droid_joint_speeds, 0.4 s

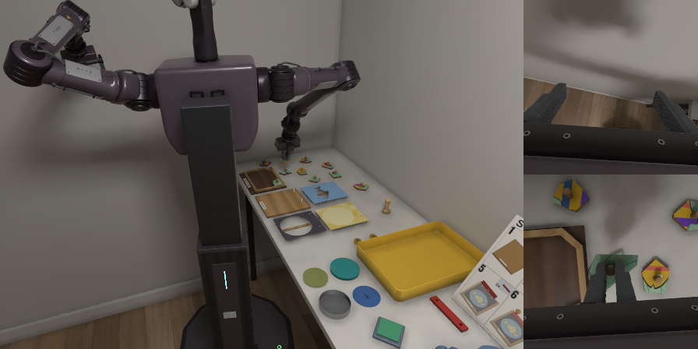R joints 85 62 -125 103 -32 -18 -72, 482 -288 911, 34 9 -93, 26 -97 1, 10. L joints 56 136 -24 125 -72 29 -48, 335 481 1378, 54 15 -83, 37 -92 8, 110. Torso joints 875. Base. Camera -1051 -100 1668, 87 -4 -48, -7 -100 -4

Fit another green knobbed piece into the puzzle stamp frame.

[-0.07, -0.05, 0.08, -0.04, 0.02, 0.25, -0.66, 1.00, 0.00, 0.00, 0.00, 0.00, 0.00, 0.00, 0.00, 0.00, 0.000, 0.000, 0.000, 0.000]
